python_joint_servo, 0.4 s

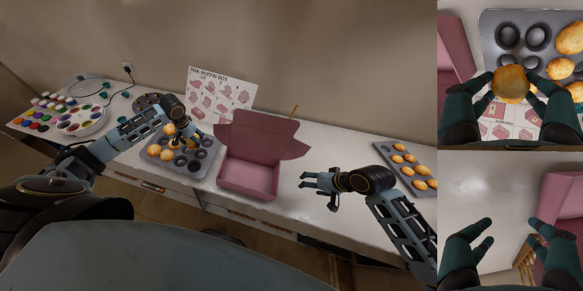R joints 3 52 -17 118 51 -80 -57, 429 -265 126, 24 17 -96, 0 99 17, 58, tips 18 -37 131, 19 37 131, -19 37 131, -19 -37 131. L joints 26 51 -33 109 57 -89 -57, 467 262 155, 15 -10 -98, 4 99 -10, 50, tips 18 32 131, 19 -34 131, -19 -34 131, -19 33 131. Torso joints 883. Base. Head 18 55. Camera 122 23 693, 54 18 -82, 31 -95 0
right.servo_j([0.050, 0.904, -0.304, 2.061, 0.889, -1.399, -0.987])
right.gripper.move(0.058)
right.move_thumb(0.018, -0.037, 0.131)
right.move_index(0.019, 0.037, 0.131)
right.move_middle(-0.019, 0.037, 0.131)
right.move_ring(-0.019, -0.037, 0.131)
left.servo_j([0.453, 0.890, -0.572, 1.894, 0.986, -1.561, -0.986])
left.gripper.move(0.050)
left.move_thumb(0.018, 0.032, 0.131)
left.move_index(0.019, -0.034, 0.131)
left.move_middle(-0.019, -0.034, 0.131)
left.move_ring(-0.019, 0.033, 0.131)
torso.move(0.883)
base.move(0.000, 0.000, 0.000)
head.move(0.315, 0.959)

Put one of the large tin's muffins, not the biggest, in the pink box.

right.servo_j([0.049, 0.904, -0.303, 2.060, 0.890, -1.398, -0.988])
left.servo_j([0.541, 0.624, -0.732, 1.920, 0.835, -1.636, -0.751])
left.gripper.move(0.046)
left.move_thumb(0.018, 0.031, 0.131)
left.move_index(0.019, -0.032, 0.131)
left.move_middle(-0.019, -0.031, 0.131)
left.move_ring(-0.019, 0.030, 0.131)
